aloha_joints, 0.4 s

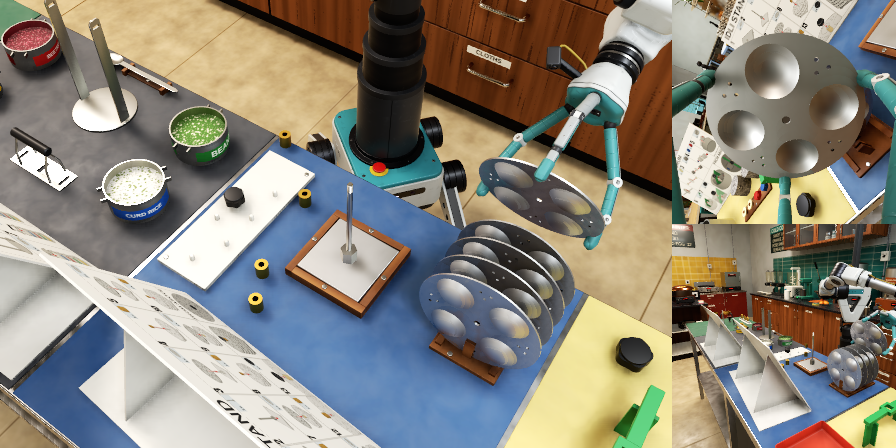R joints 116 -2 -119 69 -122 103 115, 745 -86 197, 59 -73 -35, -23 27 -94, 161, tips 0 -85 200, 75 45 200, -76 45 200. Torso joints 285. Base. Camera 1222 -485 879, -59 17 -79, 28 96 0
[2.020, -0.035, -2.069, 1.204, -2.134, 1.798, 1.999, 0.92, 0.000, -0.085, 0.200, 0.075, 0.045, 0.200, -0.076, 0.045, 0.200, 0.285, 0.000, 0.000, 0.000]

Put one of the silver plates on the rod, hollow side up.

[2.092, 0.217, -1.911, 1.302, -1.934, 1.729, 1.850, 0.84, 0.000, -0.048, 0.204, 0.023, 0.015, 0.204, -0.024, 0.014, 0.203, 0.285, 0.000, 0.000, 0.000]
